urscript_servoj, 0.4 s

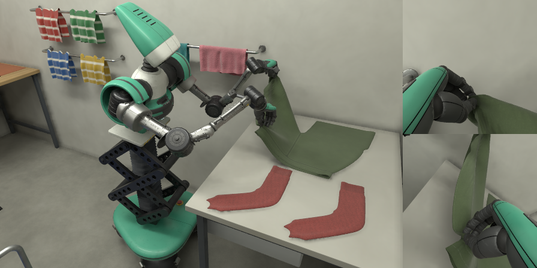R joints 78 14 -48 78 78 -79 -27, 572 62 342, 2 10 -99, 20 97 11, 0, tips 15 47 121, 20 58 126, 4 55 125, -13 51 122, -28 54 109. L joints 52 12 -4 107 -56 -106 36, 545 423 435, 14 53 -84, -21 -81 -54, 0, tips 18 -49 121, 20 -60 126, 3 -50 124, -13 -49 122, -28 -51 110. Torso joints 181. Base. Camera 806 -1111 976, -35 79 -50, 92 39 -4
servoj([1.3689, 0.2428, -0.8461, 1.3696, 1.3563, -1.3709, -0.4739]) # right
rq_move(255) # right
set_thumb([0.015, 0.047, 0.121]) # right
set_index([0.020, 0.058, 0.126]) # right
set_middle([0.004, 0.055, 0.125]) # right
set_ring([-0.013, 0.051, 0.122]) # right
set_little([-0.028, 0.054, 0.109]) # right
servoj([0.9016, 0.2040, -0.0776, 1.8747, -0.9805, -1.8433, 0.6354]) # left
rq_move(255) # left
set_thumb([0.018, -0.049, 0.121]) # left
set_index([0.020, -0.060, 0.126]) # left
set_middle([0.003, -0.050, 0.124]) # left
set_ring([-0.013, -0.049, 0.122]) # left
set_little([-0.028, -0.051, 0.110]) # left
set_torso([0.181])
set_base([0.000, 0.000, 0.0000])

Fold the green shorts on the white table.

servoj([1.3905, 0.2524, -0.8241, 1.4285, 1.3573, -1.3883, -0.3967]) # right
set_thumb([0.021, 0.080, 0.100]) # right
set_index([0.020, 0.033, 0.114]) # right
set_middle([0.004, 0.045, 0.119]) # right
set_ring([-0.012, 0.052, 0.122]) # right
servoj([0.9698, 0.2323, -0.1212, 1.8621, -1.0063, -1.8286, 0.5930]) # left
set_thumb([0.022, -0.081, 0.100]) # left
set_index([0.020, -0.032, 0.113]) # left
set_middle([0.005, -0.043, 0.119]) # left
set_base([0.000, 0.000, 0.0001])
